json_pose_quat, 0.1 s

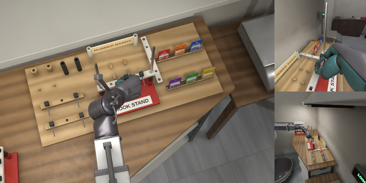R 710 -252 165, 62 -8 -78, -9 -100 3, 0, tips 15 34 122, 16 61 122, 7 33 70, -8 29 64, -18 31 57. Camera 230 -79 1324, 33 -15 -93, -39 -92 1
{"arm": {"position": [0.710, -0.252, 0.165], "rotation": [0.029, 0.943, -0.039, 0.330], "gripper": 0.000, "thumb": [0.015, 0.034, 0.122], "index": [0.016, 0.061, 0.122], "middle": [0.007, 0.033, 0.070], "ring": [-0.008, 0.029, 0.064], "little": [-0.018, 0.031, 0.057]}}

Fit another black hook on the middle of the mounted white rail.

{"arm": {"position": [0.710, -0.252, 0.160], "thumb": [0.016, 0.041, 0.120], "index": [0.017, 0.054, 0.121], "middle": [0.007, 0.033, 0.072], "ring": [-0.008, 0.030, 0.064], "little": [-0.017, 0.031, 0.059]}}
